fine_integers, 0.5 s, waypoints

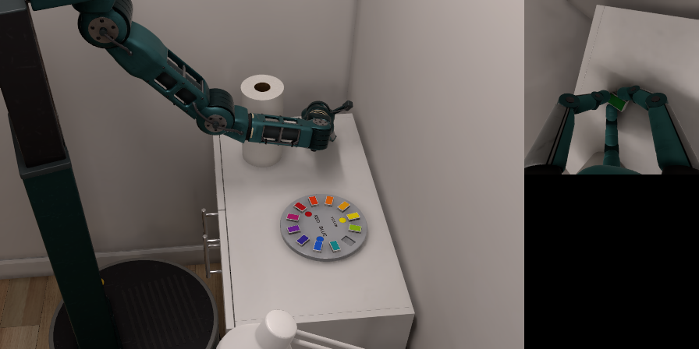R 612 28 21, 26 51 -82, -37 -73 -57, 16, tips 0 -11 150, 16 9 152, -16 9 152. Base. Camera -79 -1288 1255, 27 67 -69, 93 -37 0
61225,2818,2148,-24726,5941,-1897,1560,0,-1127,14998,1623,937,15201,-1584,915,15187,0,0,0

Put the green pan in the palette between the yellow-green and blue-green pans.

58666,-673,5375,-24727,5939,-1897,1796,0,-1756,15286,1403,883,15228,-1466,841,15215,-12,0,-2
